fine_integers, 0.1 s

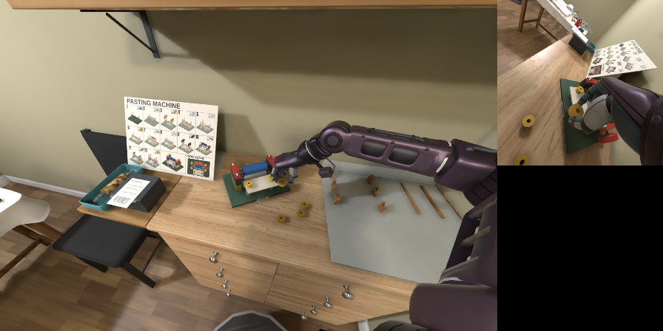R 454 -172 140, 0 0 -100, 47 88 1, 11, tips 12 23 104, 13 55 105, 5 37 53, -9 36 47, -18 35 43. Base. Camera 132 -17 525, 72 -12 -68, -16 -99 0
45414,-17215,13984,7527,30473,75,1088,1243,2259,10383,1262,5466,10465,541,3750,5258,-875,3555,4701,-1831,3541,4275,0,0,0

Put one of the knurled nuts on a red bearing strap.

47234,-14691,14033,4907,31018,90,0,1481,4125,9790,1621,3717,9841,538,3702,5323,-845,3528,4723,-1796,3542,4264,-3,0,-1
